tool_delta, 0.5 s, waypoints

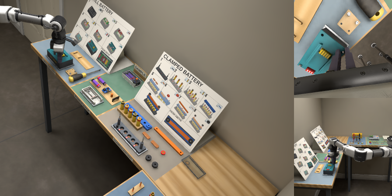R -300 1047 1303, 1 100 0, 10 0 -100, 13. Base. Camera 1111, 12 69 72, 99 -17 0

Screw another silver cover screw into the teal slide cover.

R500500490500500440500 B500500500
